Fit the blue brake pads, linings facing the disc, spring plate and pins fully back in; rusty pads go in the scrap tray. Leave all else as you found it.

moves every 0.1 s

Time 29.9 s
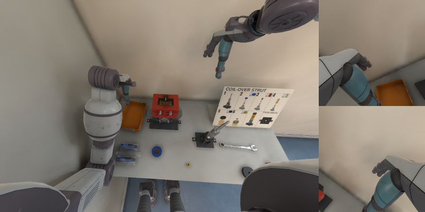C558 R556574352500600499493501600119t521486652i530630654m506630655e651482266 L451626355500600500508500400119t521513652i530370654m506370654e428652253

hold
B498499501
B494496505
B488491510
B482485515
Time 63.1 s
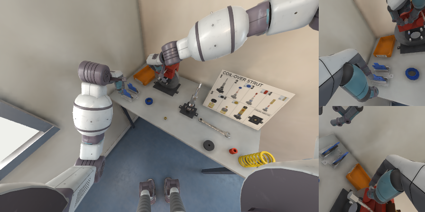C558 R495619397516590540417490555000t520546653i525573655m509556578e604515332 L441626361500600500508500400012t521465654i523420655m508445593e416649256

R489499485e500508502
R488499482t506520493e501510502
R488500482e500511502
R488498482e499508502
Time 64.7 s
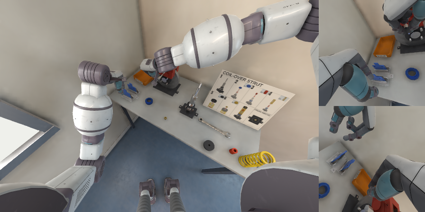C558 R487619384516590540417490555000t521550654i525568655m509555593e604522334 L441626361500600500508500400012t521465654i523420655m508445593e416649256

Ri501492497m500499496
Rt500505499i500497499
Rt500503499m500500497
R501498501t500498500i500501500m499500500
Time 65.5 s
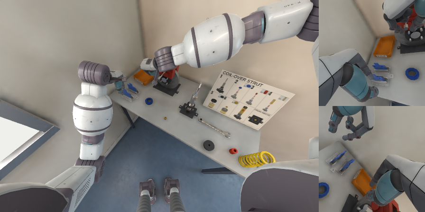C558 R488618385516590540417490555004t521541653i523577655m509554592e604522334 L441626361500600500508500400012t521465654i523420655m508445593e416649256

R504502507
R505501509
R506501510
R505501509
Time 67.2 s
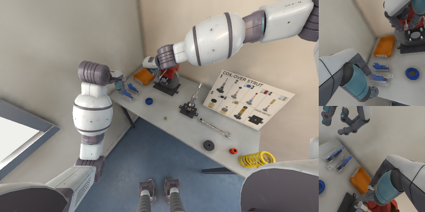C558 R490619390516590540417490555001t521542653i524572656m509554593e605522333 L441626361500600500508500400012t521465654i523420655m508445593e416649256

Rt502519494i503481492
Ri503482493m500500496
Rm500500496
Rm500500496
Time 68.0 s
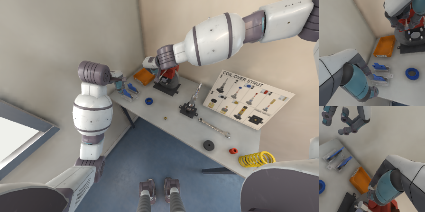C558 R490619390516590540417490555000t520543653i524570655m509554583e605522333 L441626361500600500508500400012t521465654i523420655m508445593e416649256

R495499490t504519494m500500496
R495499489
R495499489m500501498
R496499492
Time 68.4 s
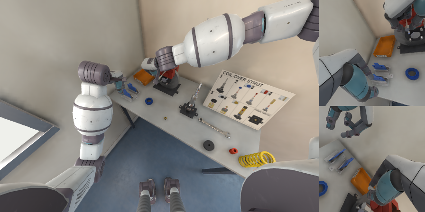C558 R489619387516590540417490555000t520543653i524570655m509555579e605522333 L441626361500600500508500400012t521465654i523420655m508445593e416649256

R497499495
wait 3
Rt503509497i502491497
R500500500t501500500i500499500
Rt500499500i500501500
hold
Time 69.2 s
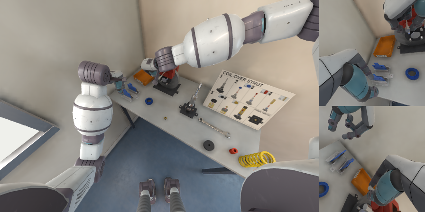C558 R488619386516590540417490555001t520542653i524571655m509555579e604522333 L441626361500600500508500400012t521465654i523420655m508445593e416649256

Rt500499500i500501500
R500498500
R500493500t500495500i499505500m500500501
R501485501t501495500i499508499m500500502
R503473504500501501500i499507499m500499509e506484494
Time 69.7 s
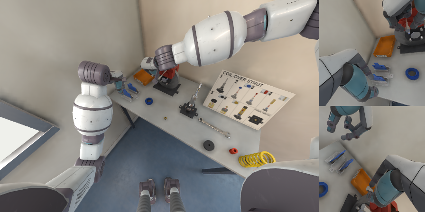C558 R488616386516590540417490555008t520538653i524576655m509555580e605520333 L441626361500600500508500400012t521465654i523420655m508445593e416649256

R508464508499501502500t501499500i499503500m500499506e512478489
R521469521496502504500m500497506e522480484
R534480534494502506500t501501500m500498505e526486482
R542491542492503508500i500499500e525492483
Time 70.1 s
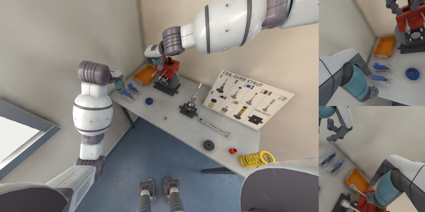C558 R496605393512593536419488557009t521536653i523580655m509552588e612513328 L441626361500600500508500400012t521465654i523420655m508445593e417649257

R543493544492503508500e520491485
R538494543494502506500m500501502e511491490
R531501538496502504500
R521504528498501502500m500501502
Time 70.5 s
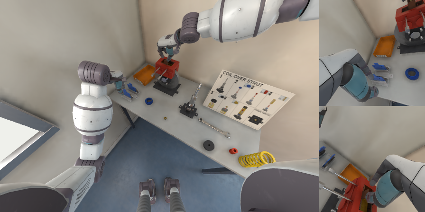C558 R509603408505596528422487561008t521537653i523579655m509553591e617509323 L441625361500600500508500400012t521465654i523420655m508445593e416649256

R513504519m500501502
R506503509
hold
hold
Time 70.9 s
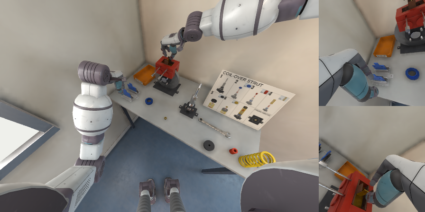C558 R514605414504596526422487561009t521537653i523579655m509554593e617509323 L441626361500600500508500400012t521465654i523420655m508445593e416649256

hold
hold
R500506500t500503500i500497500
R500513500t500504500i500495500
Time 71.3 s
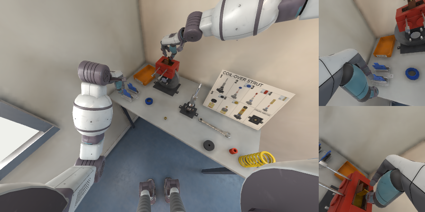C558 R514605414504596527422487561008t521537653i523579655m509554593e617509324 L441625361500600500508500400012t521465654i523420655m508445593e416649256

R500518500t500504500i501495500
R500516500t500504500i501495500
R500510500t500504500i501495500
Rt500504500i500495500
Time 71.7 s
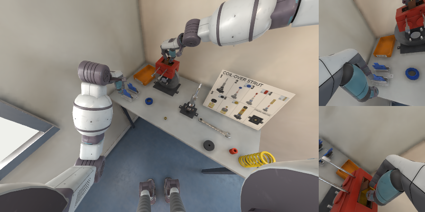C558 R514611414504596526422487561000t521542653i524573655m509554593e616513325 L441626361500600500508500400012t521465654i523420655m508445593e416649256

Rt500504500i500495500
Rt500504500i501495500
Rt500504500i501495500
Rt500504500
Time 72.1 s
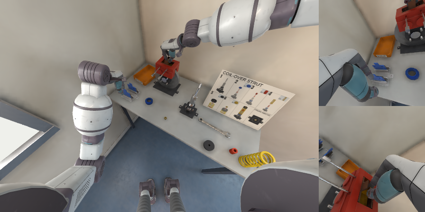C558 R514611414504596527422487561000t522547653i525568656m509554593e617513325 L441625361500600500508500400012t521465654i523420655m508445593e416649256

Rt500501500i500497499m500501499
Rt501503499i501494498m500500497
Rm500499496
Rt501507498i501494498m500500496
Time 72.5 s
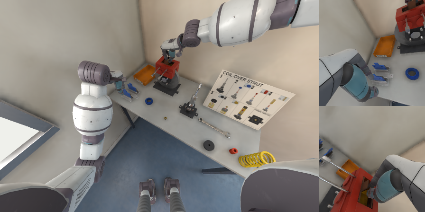C558 R514611414504596527422487561000t521546653i525566655m509554590e617513325 L441626361500600500508500400012t521465654i523420655m508445593e416649256

Rm500500496
Rm500500496
hold
R500497500m500500497
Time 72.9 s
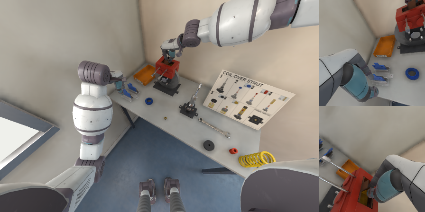C558 R514611414504596527422487561000t521547653i525566655m509554586e617513325 L441625361500600500508500400012t521465654i523420655m508445593e416649256

R500492500
R500485500
R500478499
R500472499
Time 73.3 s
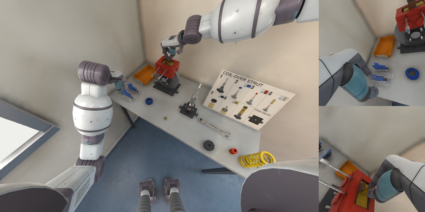C558 R514607414504596527422487561000t521547653i525566655m509554584e617509324 L441625361500600500508500400012t521465654i523420655m508445593e416649256

R500471499e502483493
R500474500
R500480500
R499487501
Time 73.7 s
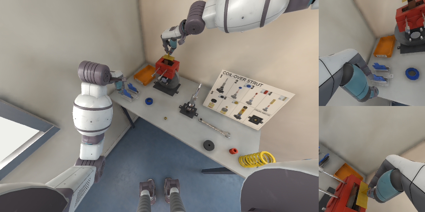C558 R514596414504596527422486561000t521547653i525566655m509554584e617503321 L441626361500600500508500400012t521465654i523420655m508445593e416649256

R499495500
R500499500
hold
hold
hold
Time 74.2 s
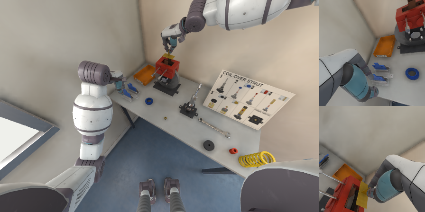C558 R514594414504596527422487561000t521547653i525566655m509554584e617502321 L441626361500600500508500400012t521465654i523420655m508445593e416649256

R505500497 L504497503500501500500
R513500492 L510494507500502499500
R526500485 L520488514501503499500
R537500478 L529484519502505499500e501489528
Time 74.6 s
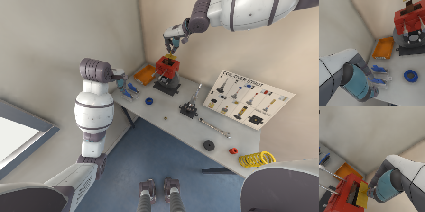C558 R519594411505596527422487561000t521547653i525566655m509554584e622502318 L445623364501600500505500400012t521465654i523420655m508445593e419648260

R546500473 L537480524502506498500e496484535
R549499470 L539477526502507497500e503483538
R550500469 L540476528502507497500e504480539
R549500469 L540476528502507497500e502478539
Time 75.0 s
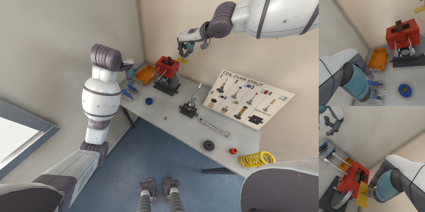C558 R535594401504596527422486561000t521547653i525566655m509554584e639504303 L457616372503600502497502400012t521465654i523420655m508445593e419641275

R547501471 L540476528502507497500e496474539
R542501474 L541478527502507497500e499474538
R531500481 L541479529502507497500e498472537
R520500488 L542481529502508497500e501473534
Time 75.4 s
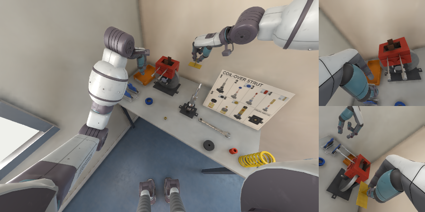C558 R554594389504596527422486561000t521547653i525566655m509554584e652509287 L476606386507600504487505401012t521465654i523420655m508445593e418630291

R509500495 L542484530502508497500e501472533
L543488531502507496500e504473530
L543492532503507496500e504473528
L543496531503507496500e504474525
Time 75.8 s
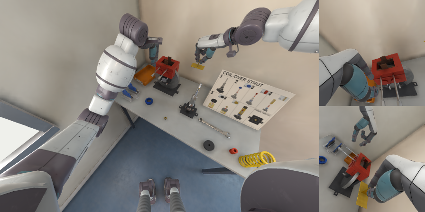C558 R556594388504596527422486561000t521547653i525566655m509554584e654509284 L493600398510599505477508403012t521465654i523420655m508445593e419618304

L541502528503507497500e500475522
L537507524502506497500e502481517
L526508518502505497500e502487510
L516507511e501493505
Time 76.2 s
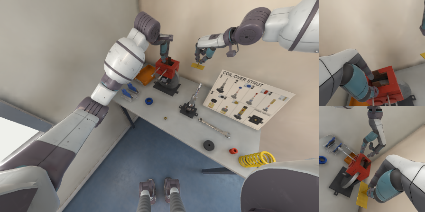C558 R556594388504596526422487561000t521547653i525566655m509554584e653509284 L508602408513599506469510405012t521465654i523420655m508445593e421610312

L507504505e498497502
Le499500500
L500500500
hold
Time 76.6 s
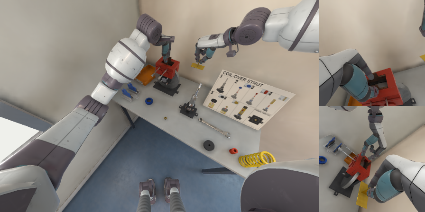C558 R556594388504596527422486561000t521547653i525566655m509554584e654509285 L510603409515599507468512406012t521465654i523420655m508445593e420609312

hold
Rt502506499m500501499
hold
hold
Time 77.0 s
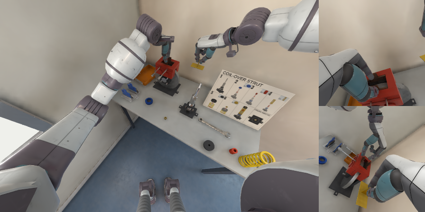C558 R556594388504596527422486561000t522547654i525566655m509555583e654509285 L510603409515599507469512406012t521465654i523420655m508445593e420609312

hold
R501500501 L499504501t500496500i500502500
L499508502t500493500i501505500
R500500500 L498515502t500493500
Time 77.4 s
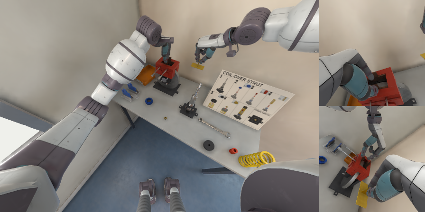C558 R557595388504596526422486561000t522547654i525566655m509555583e654509285 L509605410515599507469512406006t522461654i524422655m508446593e420609312

L498518503t500494500i501505500
L498517502t500495500i500505500
L499511502t500495500i500505500
L499505501t499495500i500505500
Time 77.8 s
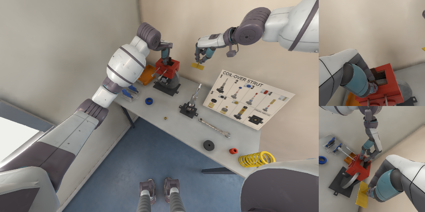C558 R556594388504596527422486561000t522547654i525566655m509555583e654509285 L509611411515599507469512406000t522455654i524428655m508446593e420612310

Lt500494500i501505500
Lt500499499i501505500
Lt500497499
Lt501485495i502514495m500500498
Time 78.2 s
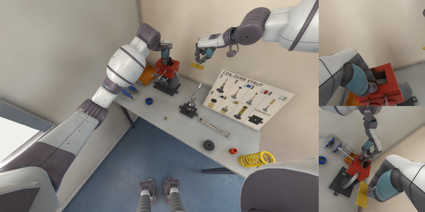C558 R556594388504596527422486561000t522547654i525566655m509555583e654509285 L509611411515599507469512406000t521453654i525431656m508446593e420612310

Lt504471489i505526488m500501496
Lt505462482i507535481
Lm500500496
Lm500500496
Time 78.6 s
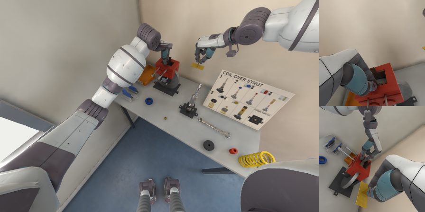C558 R556594388504596527422486561000t522547654i525566655m509555583e654509285 L509611411515599507469512406000t521451653i525433655m508446588e420612310

Lm500500496
Lm500500496
hold
Lt506464483m501500496
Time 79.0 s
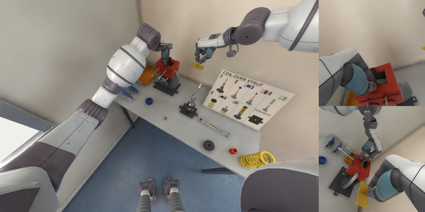C558 R556594388504596527422486561000t522547654i525566655m509555583e654509285 L509611411515599507469512406000t521451653i525433655m508446584e420612310

L500497500
L500493500m500500496
L500486500
L500477500m500499498
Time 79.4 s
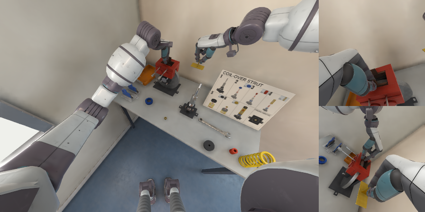C558 R556594388504596526422487561000t522547654i525566655m509555583e654509284 L509609411515599507469511406000t520451653i525433655m509446580e420611310

L500471499
L500467499
L500463499
L500462500
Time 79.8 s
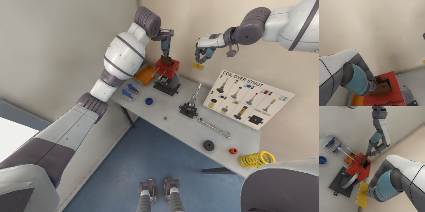C558 R556594388504596527422486561000t522547654i525566655m509555583e654509284 L509596411515599507469512406000t520450653i525433655m509445579e421606314

L500468499
L499478499
L499488499
hold
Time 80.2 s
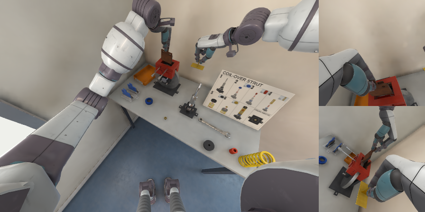C558 R556595388504596526422487561000t522547654i525566655m509555583e654509285 L509588411515599507469512406000t519450653i525433655m509445579e422602318

Lt509464483m500499500
hold
hold
L497498505
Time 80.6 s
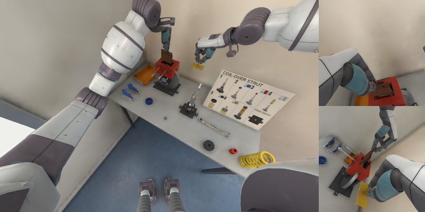C558 R556594388504596526422487561000t522547654i525566655m509555583e654509285 L509588411515599507469512406000t519450653i525433655m509444579e422601318

L492497511
L484497523501500499500
L477498532503500498500
L470500541505500497500
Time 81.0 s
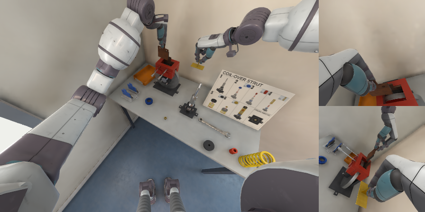C558 R556594388504596527422486561000t522547654i525566655m509555583e653509285 L502587421516598509469514406000t519450653i525433655m509444579e420599319

L468502544507500496500e487495499
L467508544508499495500e487500497
L469516541509499495500e490506494
L473530535508499495500e492515489
